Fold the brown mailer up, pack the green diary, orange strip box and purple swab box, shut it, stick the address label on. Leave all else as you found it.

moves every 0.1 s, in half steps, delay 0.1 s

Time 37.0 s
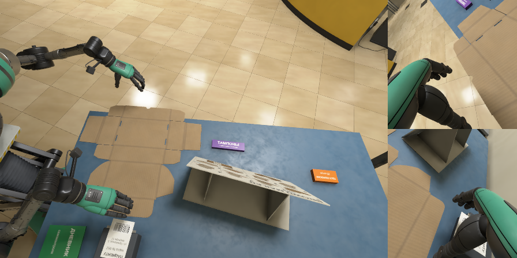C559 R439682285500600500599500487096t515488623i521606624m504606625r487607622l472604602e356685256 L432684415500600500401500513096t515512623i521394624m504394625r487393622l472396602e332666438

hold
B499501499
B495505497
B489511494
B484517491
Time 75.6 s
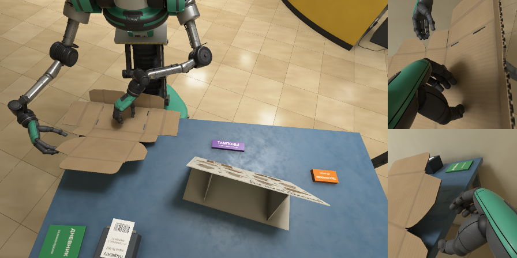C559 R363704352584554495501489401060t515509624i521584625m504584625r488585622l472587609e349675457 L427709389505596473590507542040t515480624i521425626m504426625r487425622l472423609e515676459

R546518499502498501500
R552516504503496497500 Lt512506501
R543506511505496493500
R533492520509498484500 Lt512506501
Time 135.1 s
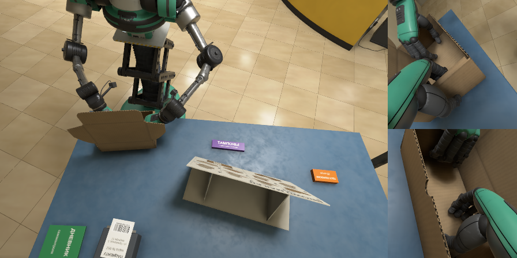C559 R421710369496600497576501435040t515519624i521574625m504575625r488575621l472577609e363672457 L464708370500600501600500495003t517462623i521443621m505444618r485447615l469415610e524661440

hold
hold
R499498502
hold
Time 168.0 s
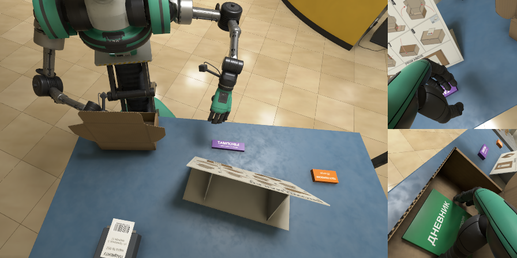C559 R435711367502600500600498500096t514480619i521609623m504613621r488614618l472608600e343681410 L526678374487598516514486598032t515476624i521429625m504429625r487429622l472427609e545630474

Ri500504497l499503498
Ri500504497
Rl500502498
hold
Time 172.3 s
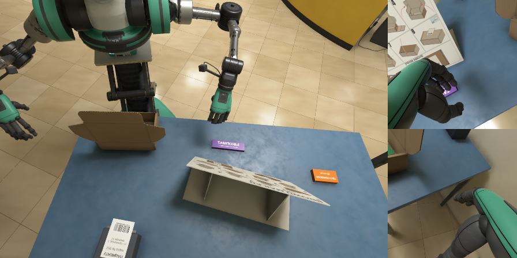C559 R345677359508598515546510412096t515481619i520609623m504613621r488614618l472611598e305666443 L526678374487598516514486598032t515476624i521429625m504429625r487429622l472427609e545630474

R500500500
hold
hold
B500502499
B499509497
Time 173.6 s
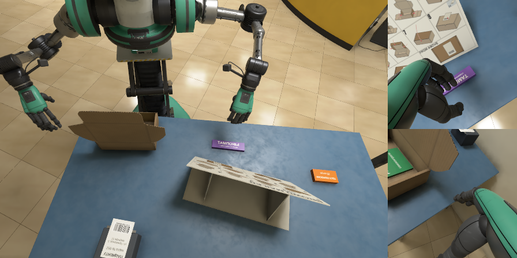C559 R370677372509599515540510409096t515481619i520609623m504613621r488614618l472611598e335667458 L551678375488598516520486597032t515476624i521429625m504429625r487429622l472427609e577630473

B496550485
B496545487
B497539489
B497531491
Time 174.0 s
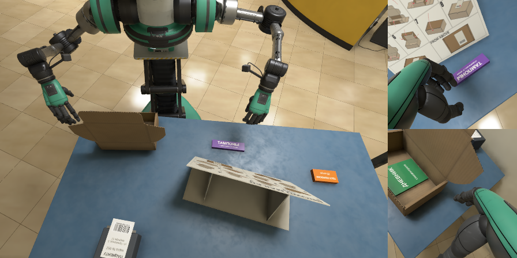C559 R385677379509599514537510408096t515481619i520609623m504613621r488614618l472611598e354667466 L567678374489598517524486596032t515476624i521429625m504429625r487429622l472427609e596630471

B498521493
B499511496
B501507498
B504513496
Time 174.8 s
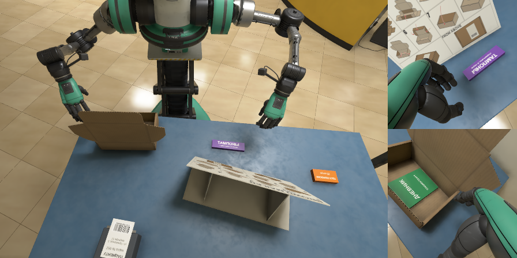C559 R401677380510599514532510406096t515481619i520609623m504613621r488614618l472611598e374667468 L582678367490598517529486595032t515476624i521429625m504429625r487429622l472427609e617630462

B519558481
B520559481
B518557481
B516551483
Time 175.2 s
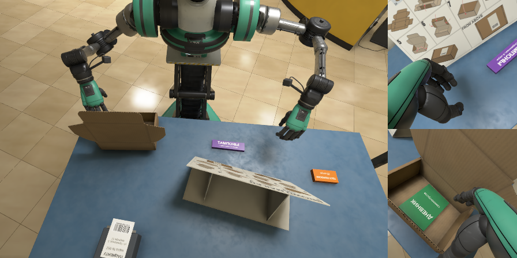C559 R421677377511599513527510404096t515481619i520609623m504613621r488614618l472611598e399667467 L601678353491598518534486593032t515476624i521429625m504429625r487429622l472427609e640630447

B514542486
B510532490
B506519494
hold
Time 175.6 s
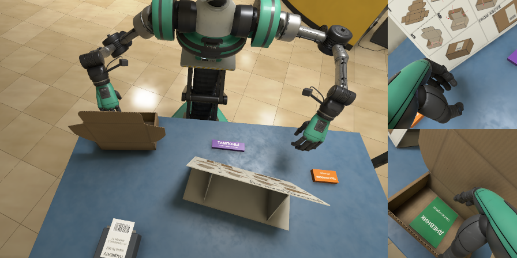C559 R432677375511599513524510403096t515481619i520609623m504613621r488614618l472611598e412667466 L611678345491598518537486592032t515476624i521429625m504429625r487429622l472427609e653630438

hold
hold
hold
hold
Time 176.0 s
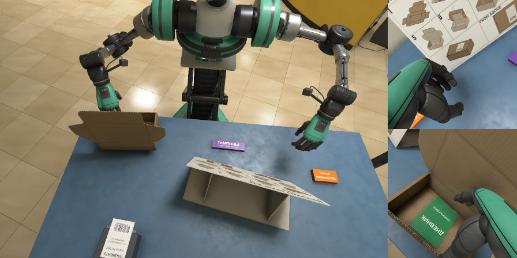C559 R431677375511599513524510403096t515481619i520609623m504613621r488614618l472611598e412667466 L610677346491598518537486592032t515476624i521429625m504429625r487429622l472427609e653630438

hold
hold
hold
L538500498494486489500t500506500i500495500m500495500r500495500l500495500
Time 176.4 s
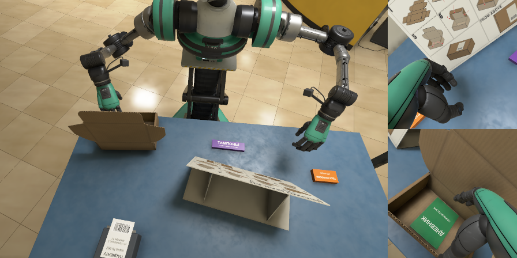C559 R431677375511599513524510403096t515481619i520609623m504613621r488614618l472611598e412667465 L610678346491598518537486592032t515476624i521429625m504429625r487429622l472427609e653630438

L577504490489474478500t500511500i500489500m500489500r500489500l501491500
L585510472489476480500t500516500i500485500m500485500r500486500l500485500
L575518453489482489500t500516500i500485500m500484500r500485500l500486499
L569528437489488495500r500489500
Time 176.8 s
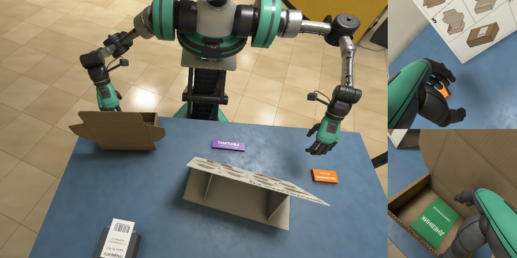C559 R431677375511599513524510403096t515481619i520609623m504613621r488614618l472611598e412667466 L627680340501599510520490597063t515492624i521414625m504414625r487414622l472411609e654625439

L567532430490492498500i500495500l500496499
L563532429491492501500
L559532429491492501500
L553536437492494499500
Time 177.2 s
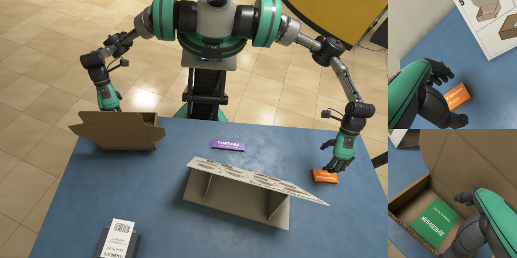C559 R431677375511599513524510403096t515481619i520609623m504613621r488614618l472611598e412667465 L641687325499600504514496599074t515497624i521409625m504408625r487408622l472407608e648645430

L545542447492494499500
L527552466
L510556485
L502536496
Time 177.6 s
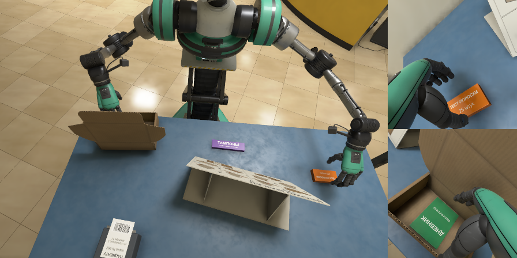C559 R431677375511599513524510403096t515481619i520609623m504613621r488614618l472611598e412667466 L647697317499600501511500599074t515497624i521409625m504408625r487408622l472407608e643651424

hold
L498500499
hold
L500500500
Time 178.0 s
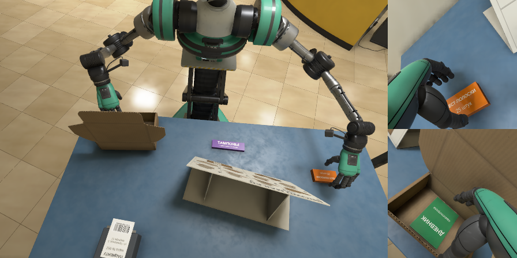C559 R431677375511599513524510403096t515481619i520609623m504613621r488614618l472611598e412667466 L647699317500600500511500599074t515497624i521409625m504408625r487408622l472407608e643652424

hold
L502500501
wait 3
L509510506500498500500
L515522510500496500500
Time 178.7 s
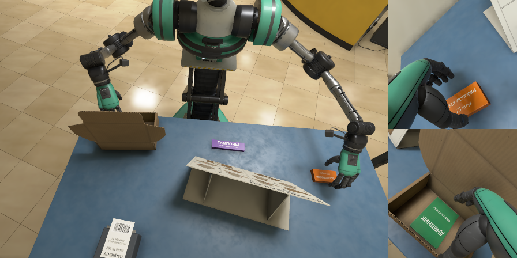C559 R431677375511599513524510403096t515481619i520609623m504613621r488614618l472611598e412667465 L648699317500600500511500599074t515497624i521409625m504408625r487408622l472407608e643652424

L513530510500496500500
L509532506500496500500
L503536503
L500534500
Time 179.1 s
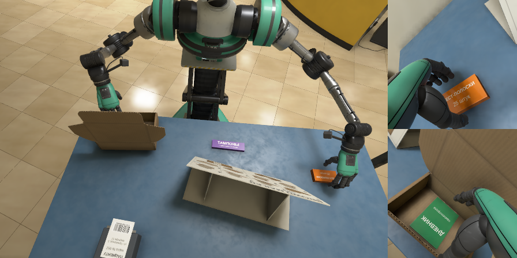C559 R431677375511599513524510403096t515481619i520609623m504613621r488614618l472611598e412667465 L650706319500600500508500600074t515497624i521409625m504408625r487408622l472407608e643654425

L498522499
hold
hold
hold
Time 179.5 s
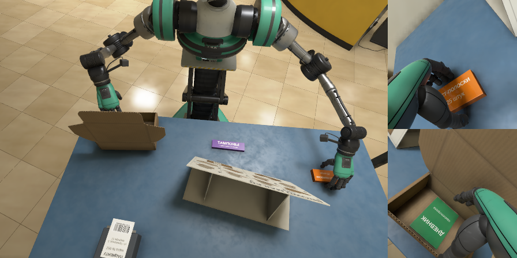C559 R431677375511599513524510403096t515481619i520609623m504613621r488614618l472611598e412667465 L650709319500600500508500600074t515497624i521409625m504408625r487408622l472407608e642655425

Lt500493500i500506500m500506500r500505500l501509501
Lt500487500i500512500m500511500r500511500l501515501
Lt500487500i500512500m500512500r500511500l500514501
Lt500490500i500511500m500511500r500512500l500505500
Lt500497500i500501500m500501500r500506500l500501500
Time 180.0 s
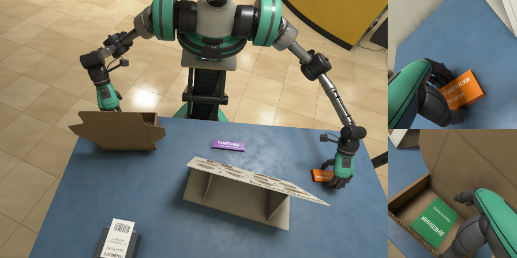C559 R431677375511599513524510403096t515481619i520609623m504613621r488614618l472611598e412667465 L650709318500600500508500600050t515486624i521421625m504420625r487419622l473422609e642655425

Lt500492499i500503499m500499499
Lt501485498i500504499m500500499
Li500506499m500502499
Lt500486498i500509500m500505500l500502500
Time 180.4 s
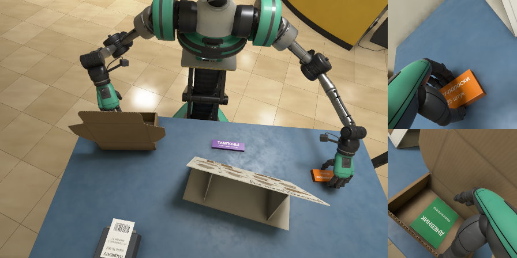C559 R431677375511599513524510403096t515481619i520609623m504613621r488614618l472611598e412667465 L650709318500600500508500600048t516483624i521421625m504420625r487421622l473422609e642655425

Lr501503499l500503500
L500494500i500509499
L502488501t499486498
L502478501
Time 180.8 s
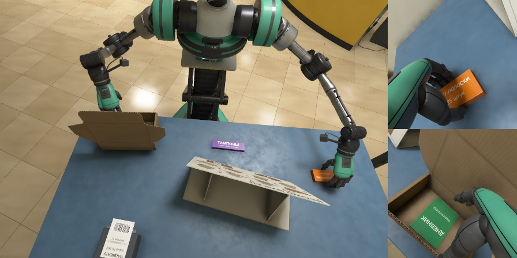C559 R431677375511599513524510403096t515481619i520609623m504613621r488614618l472611598e412667465 L650709318500600500508500600047t516484624i521422626m504421625r487422622l473425609e642655425

L500468500
L500456500
L500446500
L500454500
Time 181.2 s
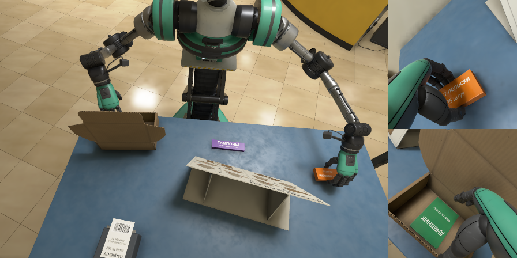C559 R431677375511599513524510403096t515481619i520609623m504613621r488614618l472611598e412667465 L650703318500600500508500600047t515484624i521422625m504422625r488422622l473425609e643653426

L499476502
hold
L500500500
hold
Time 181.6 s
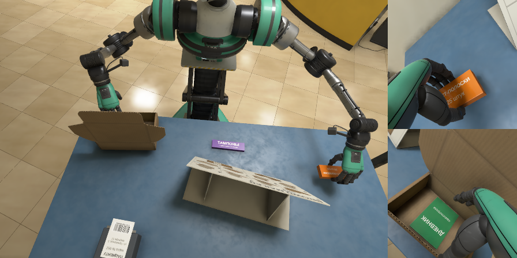C559 R431677375511599513524510403096t515481619i520609623m504613621r488614618l472611598e412667465 L650697319500600500508500600047t515484624i521422625m504422625r488422622l473425609e644651426

L483490510502504501500
L453474531503510503500e521474528
L434464547505514504500
L425460552509516506500
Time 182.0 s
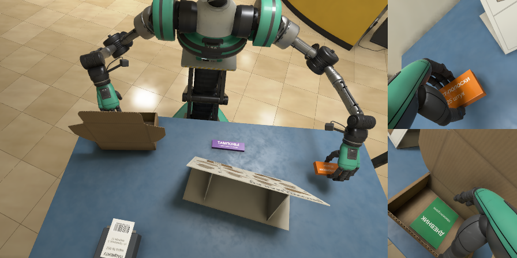C559 R431677375511599513524510403096t515481619i520609623m504613621r488614618l472611598e412667465 L642693324499600502514498599047t515484624i521422625m504422625r488422622l473425609e648646431

L423460551508516507500
L424460549508516507500
L426460550510518508500
L426458550510518508500
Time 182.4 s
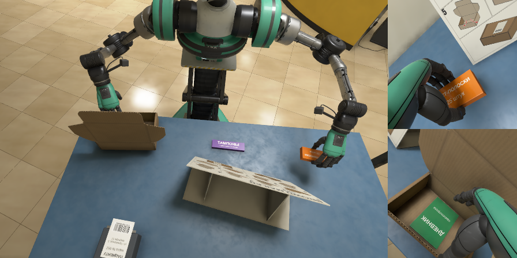C559 R431677375511599513524510403096t515481619i520609623m504613621r488614618l472611598e412667466 L628685333495600507524494597047t515484624i521422625m504422625r488422622l473425609e651640435

L425460552508516507500
L423460551508516507500
L440468541506512507500
L470484520505506504500
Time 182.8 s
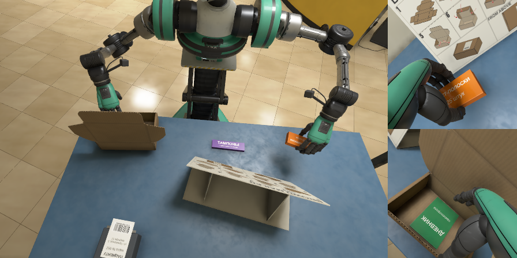C559 R431677375511599513524510403096t515481619i520609623m504613621r488614618l472611598e412667466 L611677345492599514537490593047t515484624i521422625m504422625r488422622l473425609e654627439

Le500500500
hold
L503498499
hold
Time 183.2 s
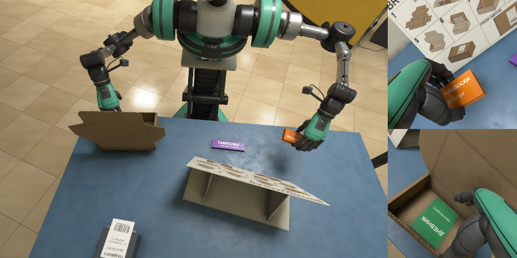C559 R431677375511599513524510403096t515481619i520609623m504613621r488614618l472611598e412666466 L610676346491598515537489592047t515484624i521422625m504422625r488422622l473425609e654628439

hold
B500499500
B498495501
Lm501504499r500502500 B496489501
B493483501
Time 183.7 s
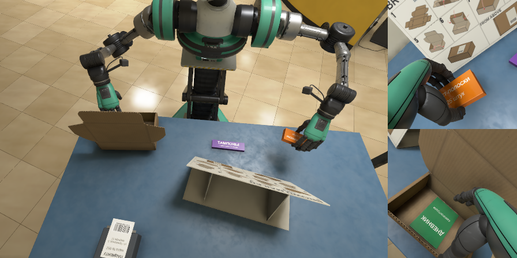C559 R431677375511599513524510403096t515481619i520609623m504613621r488614618l472611598e410666466 L609677346491598515537489592047t515484624i521422625m504422625r488422622l473425609e652628440

B491478502
B489472503
B487467503
B486463504
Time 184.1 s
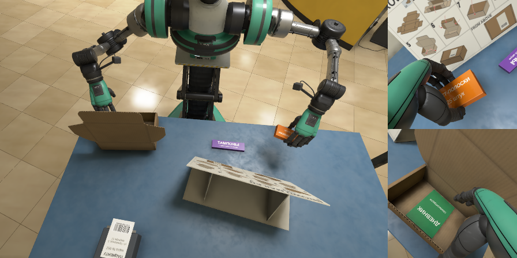C559 R421677380511599513525510404096t515481619i520609623m504613621r488614618l472611598e399666471 L599676351491598515537489592047t515484624i521422625m504422625r487422622l473425609e641628446

B484459504
B483455504
B482452505
B481450505
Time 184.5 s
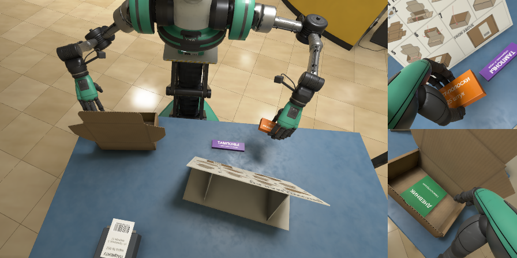C559 R404677386511599513526510404096t515481619i520609623m504613621r488614618l472611598e381666478 L583676361491598515535489593047t515484624i521422625m504422625r487422622l473425609e623628456

B480449505
B480449505
B480449505
B480449505
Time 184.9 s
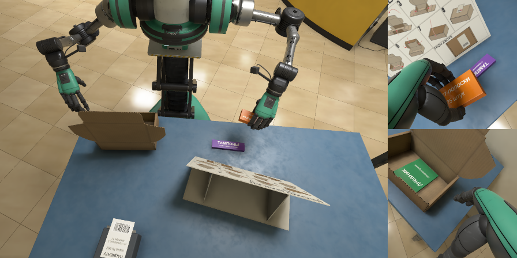C559 R384677395511599513527510404096t515481619i520609623m504613621r488614618l472611598e360666485 L564676371491598515534489593047t515484624i521422625m504422625r487422622l473425609e602628468

B481450505
B482453504
B483456504
B484459504
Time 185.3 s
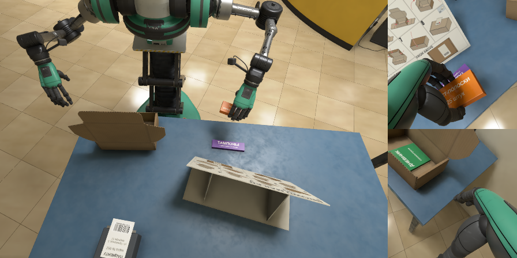C559 R365677402511599513529510405096t515481619i520609623m504613621r488614618l472611598e340666492 L544676381491598515533489594047t515484624i521422625m504422625r487422622l473425609e582628478

B486463504
B488468503
B490473503
B491479502
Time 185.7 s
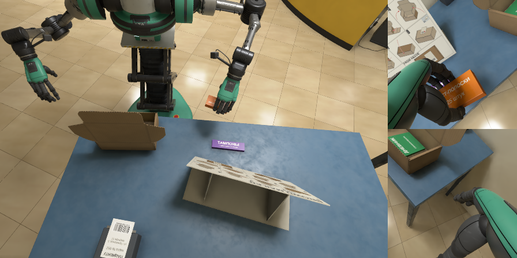C559 R351677407511599513530510405096t515481619i520609623m504613621r488614618l472611598e326666497 L531676388490598514532489594047t515484624i521422625m504422625r487422622l473425609e568628485

B494484501
B496490501
hold
hold
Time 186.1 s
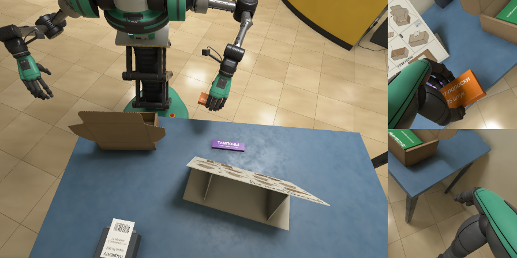C559 R346677409511599513530510405096t515481619i520609623m504613621r488614618l472611598e321666498 L526676391490598514531489594047t515484624i521422625m504422625r487422622l473425609e564628487

hold
L460500499482498486500
L412498499463498474500
L387500502456500469500
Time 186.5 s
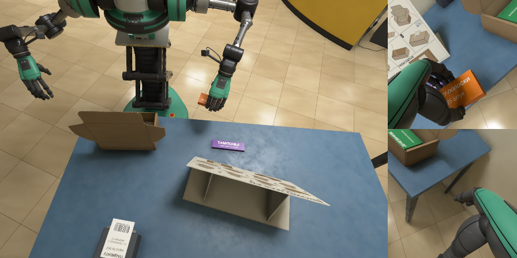C559 R346677409510599514530510405096t515481619i520609623m504613621r488614618l472611598e321666498 L521677390497600506530495595047t515484624i521422625m504422625r487422622l473425609e564624488

L391500497456498471500
L397500488461496478500
L398500485470496484500
L395500481481494488500
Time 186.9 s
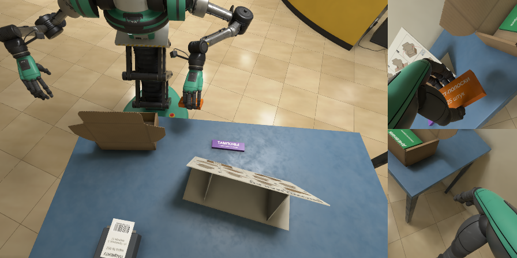C559 R346677409510599514530510405096t515481619i520609623m504613621r488614618l472611598e321666498 L499677388515596478529517594047t515484624i521422625m505422625r487422622l473425609e557651479

L394502479490492494500
L396504475501492503500
L399508472511492511500
L400508470516492513500
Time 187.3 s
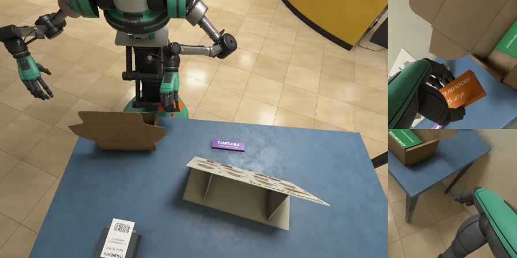C559 R346677409510599513530510405096t515481619i520609623m504613621r488614618l472611598e321666498 L477677383518595475524521595047t515484624i521422625m505422625r487422622l473425609e537668461

L400508470518492514500
L398508470519492516500t501486498m499504499r500502500
L401508468519490516500
L403510467517490516500
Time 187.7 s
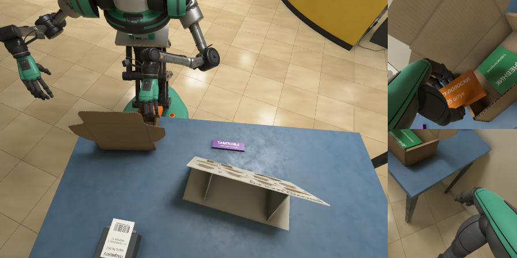C559 R346677409510599514530510405096t515481619i520609623m504613621r488614618l472611598e321666498 L455680377509599490516509598047t515484624i521422625m504422625r487422622l473425609e516672447

L412512467516492515500
L439524464511494511500
L468534461504496506500e472494489
L491526475
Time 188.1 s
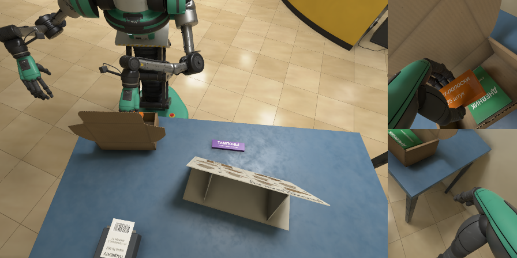C559 R346677409510599514530510405096t515481619i520609623m504613621r488614618l472611598e321666498 L439684370501600501510499600047t516484624i521422625m504422625r487422622l473425609e502671441

L502510490
hold
hold
L494508500
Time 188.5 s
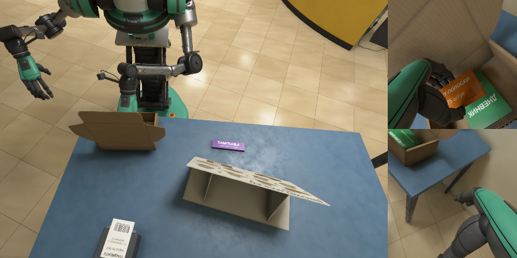C559 R346677409510599513530510405096t515481619i520609623m504613621r488614618l472611598e321666498 L438686367500600500509500600047t516484624i521422625m504422625r487422622l473425609e502671441

L487516499
L487530499499498502500
L494540500
L497552501
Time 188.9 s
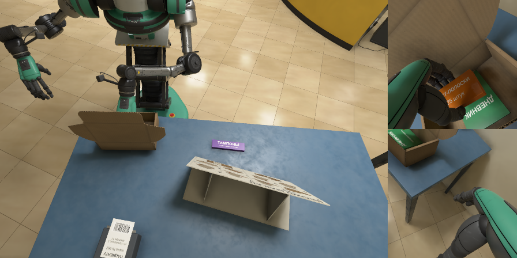C559 R346677409510599514530510405096t515481619i520609623m504613621r488614618l472611598e321666498 L436691367499600500508500600047t516484624i521422625m504422625r487422622l473425609e501673443

L500556500
L500552500
L502542501t499485498m501504499
L502532501
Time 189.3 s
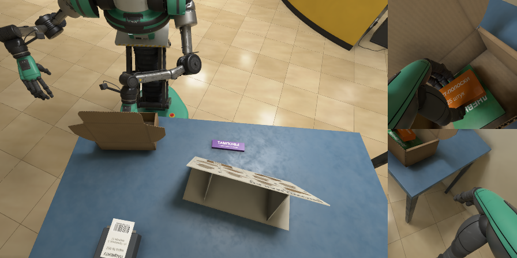C559 R346677409510599514530510405096t515481619i520609623m504613621r488614618l472611598e321666498 L436702367499600500508500600047t516484624i521422625m504422625r487422622l473425609e501676446

L500522500
hold
L499502502
hold
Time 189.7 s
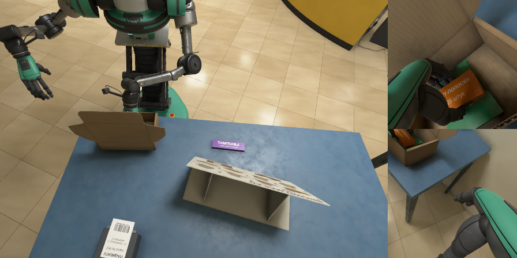C559 R346677409510599514530510405096t515481619i520609623m504613621r488614618l472611598e321666498 L436706367499600500508500600047t515484624i521422625m504422625r487422622l473425609e501677447

hold
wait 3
L498498499
hold
hold
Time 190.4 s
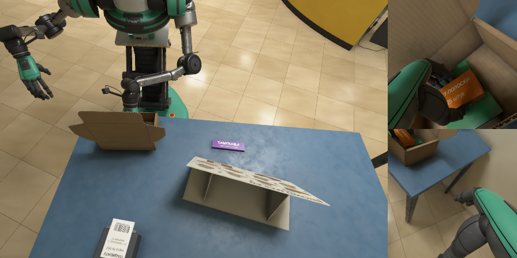C559 R346677409510599514530510405096t515481619i520609623m504613621r488614618l472611598e321666498 L436706367499600500508500600047t515484624i521422625m504422625r487422622l473425609e501677447

hold
Lt500493499i500504500m500502499r500501500
Lt500499500i500501500m500501500r500501500
Lt500501500i500499500m500499500r500499500l500499500
Lt500501500i500498500m500498500r500498500l500498500
Lt500501500i500498500m500497500r500497500l500497500
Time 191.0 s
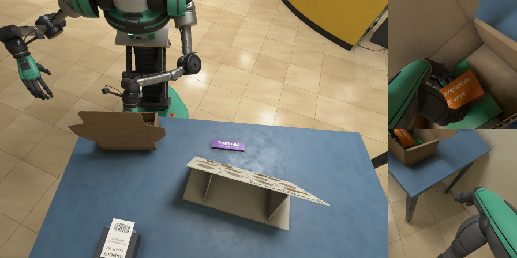C559 R346677409510599514530510405096t515481619i520609623m504613621r488614618l472611598e321666498 L436706367499600500508500600050t515486625i521421625m504421625r487421622l473424609e501677447

Lt500502500i500497500m500497500r500497500l500496500
Lt500508500i500492500m500492500r500492500l500488500
Li500494500m500494500l500491500
hold
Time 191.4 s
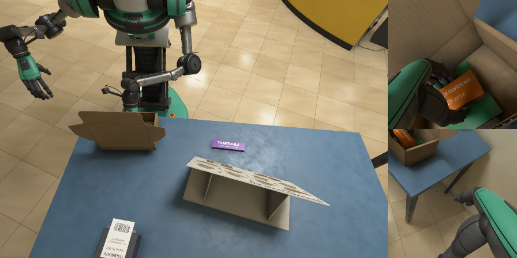C559 R346677409510599514530510405096t515481619i520609623m504613621r488614618l472611598e321666498 L436706367499600500508500600064t515492625i521414625m504413625r487413622l472413609e501677447

Ll500499500
hold
Ll500499500
L499488502l500498500
L501466503
L502440501
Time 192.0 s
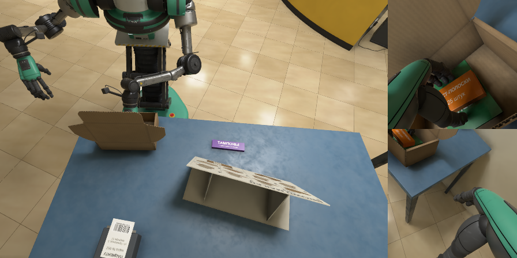C559 R346677409510599514530510405096t515481619i520609623m504613621r488614618l472611598e321666498 L435704367499600500508500600066t515494625i521413625m504413625r487412622l472410609e501676446

L503422503e502476475
L512420507501498498500
L532430511500496496500
L555442518500494496500
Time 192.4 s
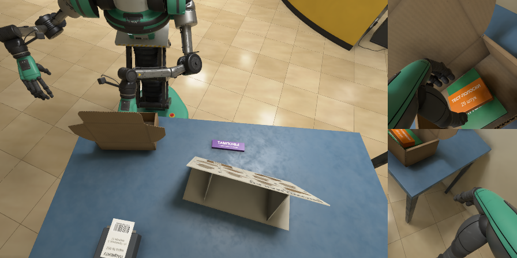C559 R346677409510599514530510405096t515481619i520609623m504613621r488614618l472611598e321666498 L437689368500600499507501600066t515494625i521413625m504412625r487412622l473411609e503672442

L578454525499492493500
L591464530499490491500
L595468532499488491500
L595470532501488492500
